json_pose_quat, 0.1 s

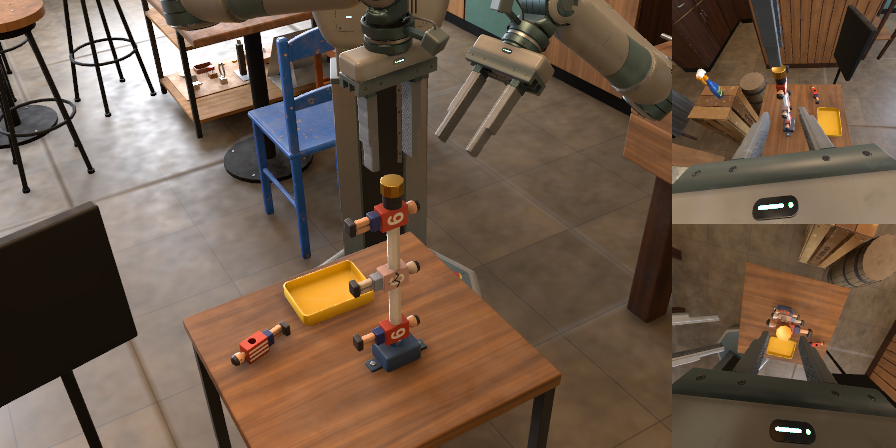R 677 -16 417, 0 0 -100, 53 -85 0, 56. L 587 95 380, 48 -60 -64, -78 -63 0, 54. Base. Camera 1607 -67 978, -81 -3 -59, 1 100 -6
{"right": {"position": [0.677, -0.016, 0.417], "rotation": [0.000, 0.962, 0.274, 0.002], "gripper": 0.056}, "left": {"position": [0.587, 0.095, 0.380], "rotation": [0.184, 0.817, -0.392, 0.380], "gripper": 0.054}, "base": [0.000, 0.000, 0.000]}

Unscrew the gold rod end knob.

{"right": {"position": [0.676, -0.016, 0.416], "rotation": [0.001, 0.964, 0.265, 0.001]}, "left": {"position": [0.587, 0.095, 0.381]}}
